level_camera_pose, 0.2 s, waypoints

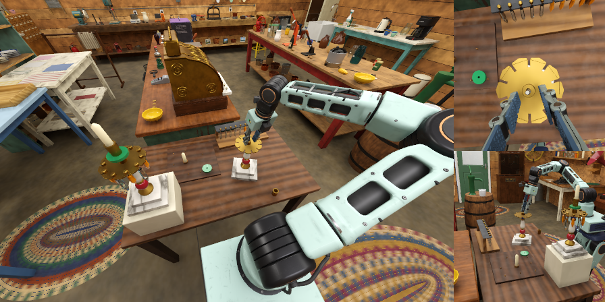R 110 482 512, -11 96 25, 91 0 42, 37. Base. Camera 1523, 0 74 67, 100 0 0
R527620378489596525591500542037 B500500500

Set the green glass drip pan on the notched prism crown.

R527617371487596525589500546037
